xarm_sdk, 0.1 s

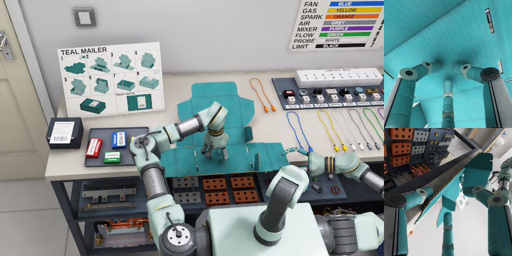R 457 -243 845, 33 89 -32, 0 34 94, 59, tips 0 -38 147, 33 19 147, -32 19 147. L 519 19 840, 1 -13 -99, -3 99 -13, 28, tips 0 22 146, 19 -11 146, -19 -11 146. Base. Camera -382 265 1977, 68 -10 -73, -10 -99 4
right.set_servo_cartesian([457.0, -243.2, 845.3, 108.5, 6.7, 161.6])
right.set_gripper_position(355)
right.move_thumb(0.0, -38.0, 146.8)
right.move_index(32.8, 19.1, 147.1)
right.move_middle(-32.2, 18.6, 146.9)
left.set_servo_cartesian([519.2, 18.6, 839.5, -172.7, 0.1, -178.0])
left.set_gripper_position(168)
left.move_thumb(0.0, 21.7, 145.8)
left.move_index(19.4, -11.1, 146.3)
left.move_middle(-19.4, -10.8, 146.4)
base.move(0.0, 0.0, 0.0)

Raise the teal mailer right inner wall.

right.set_servo_cartesian([461.0, -217.3, 856.7, 109.2, 6.8, 162.2])
right.set_gripper_position(354)
right.move_index(32.8, 19.2, 147.0)
right.move_middle(-32.2, 18.6, 146.8)
left.set_servo_cartesian([519.3, 18.0, 827.1, -172.0, -0.1, -178.2])
left.set_gripper_position(212)
left.move_thumb(0.0, 31.3, 149.1)
left.move_index(19.6, -11.5, 146.8)
left.move_middle(-19.7, -11.1, 146.9)
base.move(-0.1, 0.0, 0.0)
